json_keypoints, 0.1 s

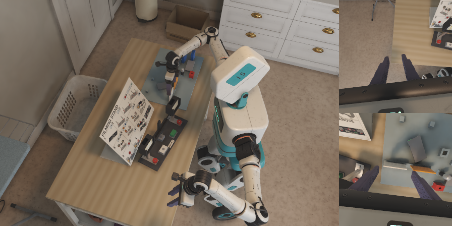R 341 -380 128, 0 0 -100, -39 -92 0, 99. L 429 428 381, 43 -8 -90, -20 -98 -1, 39. Base. Camera 507 923 1780, -7 -56 -83, -100 10 2
{"right": {"points": [340.9, -380.0, 248.3, 363.8, -324.5, 128.5, 317.5, -434.5, 128.1]}, "left": {"points": [378.2, 437.9, 488.7, 423.4, 399.3, 380.4, 435.3, 456.6, 380.8]}, "base": [0.0, 0.0, 0.000]}

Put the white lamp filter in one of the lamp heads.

{"right": {"points": [340.2, -379.8, 229.3, 364.0, -324.5, 109.6, 317.4, -434.4, 109.1]}, "left": {"points": [378.1, 437.6, 488.6, 423.3, 399.1, 380.3, 435.2, 456.4, 380.7]}, "base": [-0.2, 0.0, 0.000]}
